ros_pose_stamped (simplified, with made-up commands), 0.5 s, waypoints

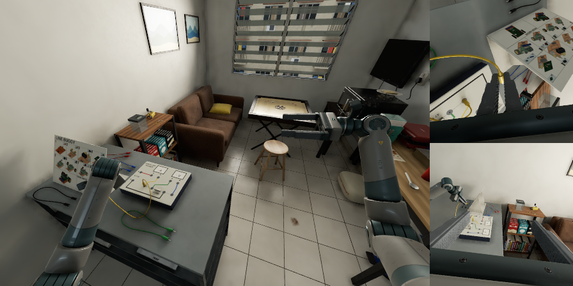R 647 -343 473, 46 88 -16, 89 -46 2, 128. L 691 435 196, 52 44 -73, 42 62 67, 11. Base. Camera 143 -10 768, 81 -8 -59, -10 -99 0
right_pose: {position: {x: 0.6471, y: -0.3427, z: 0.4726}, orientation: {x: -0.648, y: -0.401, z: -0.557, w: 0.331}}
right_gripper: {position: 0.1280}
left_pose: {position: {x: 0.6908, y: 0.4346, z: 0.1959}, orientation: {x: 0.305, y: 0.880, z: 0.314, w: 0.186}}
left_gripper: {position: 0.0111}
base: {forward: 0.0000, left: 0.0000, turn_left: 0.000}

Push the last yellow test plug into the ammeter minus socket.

right_pose: {position: {x: 0.6470, y: -0.3428, z: 0.4726}, orientation: {x: -0.648, y: -0.402, z: -0.557, w: 0.331}}
left_pose: {position: {x: 0.7359, y: 0.3635, z: 0.1955}, orientation: {x: 0.572, y: 0.722, z: 0.370, w: 0.120}}
left_gripper: {position: 0.0000}
